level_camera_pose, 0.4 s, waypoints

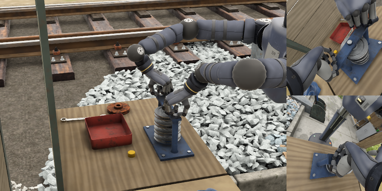R 72 763 1616, 0 100 0, 98 0 -17, 5, tips 18 32 106, 18 60 108, 6 44 69, -10 40 62, -21 39 56. L 117 762 1433, 0 100 -1, 99 -1 -17, 4, tips 17 -32 107, 22 -59 108, 7 -44 69, -10 -40 62, -21 -40 56. Base. Camera 929, 0 42 91, 100 1 0
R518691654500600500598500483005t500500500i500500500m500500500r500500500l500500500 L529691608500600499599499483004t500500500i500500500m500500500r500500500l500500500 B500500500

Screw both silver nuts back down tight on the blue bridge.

R518691654499600500571501430000t501511495i502487493m500500495r500501496l500501497 L529691609500600500571500430000t502489494i499512493m500500495r500499495l500499497
